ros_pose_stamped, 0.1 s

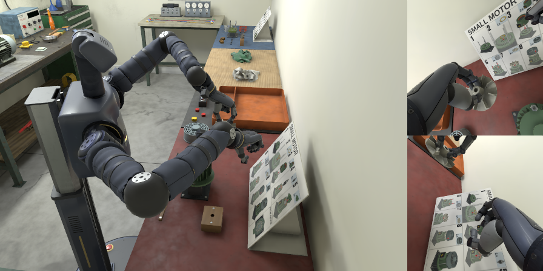R 542 -219 243, 35 0 -94, 65 72 24, 10, tips 17 29 106, 18 64 108, 7 43 74, -10 41 66, -22 39 60. L 512 5 256, 1 0 -100, -100 9 -1, 13, tips 14 -34 124, 24 -62 125, 5 -62 125, -10 -43 56, -22 -42 51. Base. Camera 215 -1022 873, 17 83 -54, 98 -21 -1
right_pose: {position: {x: 0.5423, y: -0.2188, z: 0.2426}, orientation: {x: 0.369, y: 0.913, z: 0.068, w: 0.162}}
right_gripper: {position: 0.0097}
right_thumb: {thumb_x: 0.0171, thumb_y: 0.0292, thumb_z: 0.1061}
right_index: {index_x: 0.0175, index_y: 0.0644, index_z: 0.1079}
right_middle: {middle_x: 0.0067, middle_y: 0.0433, middle_z: 0.0738}
right_ring: {ring_x: -0.0098, ring_y: 0.0406, ring_z: 0.0658}
right_little: {little_x: -0.0216, little_y: 0.0391, little_z: 0.0598}
left_pose: {position: {x: 0.5122, y: 0.0054, z: 0.2556}, orientation: {x: -0.675, y: 0.738, z: -0.004, w: 0.003}}
left_gripper: {position: 0.0129}
left_thumb: {thumb_x: 0.0142, thumb_y: -0.0339, thumb_z: 0.1235}
left_index: {index_x: 0.0237, index_y: -0.0619, index_z: 0.1252}
left_middle: {middle_x: 0.0054, middle_y: -0.0617, middle_z: 0.1247}
left_ring: {ring_x: -0.0100, ring_y: -0.0426, ring_z: 0.0555}
left_little: {little_x: -0.0220, little_y: -0.0420, little_z: 0.0506}
base: {forward: 0.0000, left: 0.0000, turn_left: 0.000}

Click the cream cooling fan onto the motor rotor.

right_pose: {position: {x: 0.5424, y: -0.2191, z: 0.2428}, orientation: {x: 0.369, y: 0.913, z: 0.068, w: 0.162}}
right_thumb: {thumb_x: 0.0167, thumb_y: 0.0284, thumb_z: 0.1066}
right_index: {index_x: 0.0175, index_y: 0.0642, index_z: 0.1079}
right_middle: {middle_x: 0.0067, middle_y: 0.0435, middle_z: 0.0737}
right_ring: {ring_x: -0.0099, ring_y: 0.0406, ring_z: 0.0659}
right_little: {little_x: -0.0212, little_y: 0.0392, little_z: 0.0593}
left_pose: {position: {x: 0.4608, y: -0.0176, z: 0.2535}, orientation: {x: -0.675, y: 0.738, z: -0.004, w: 0.003}}
left_gripper: {position: 0.0000}
left_thumb: {thumb_x: 0.0172, thumb_y: -0.0582, thumb_z: 0.1135}
left_index: {index_x: 0.0214, index_y: -0.0478, index_z: 0.1200}
left_middle: {middle_x: 0.0052, middle_y: -0.0509, middle_z: 0.1205}
left_ring: {ring_x: -0.0105, ring_y: -0.0422, ring_z: 0.0558}
left_little: {little_x: -0.0216, little_y: -0.0420, little_z: 0.0505}
base: {forward: -0.0001, left: 0.0000, turn_left: 0.000}
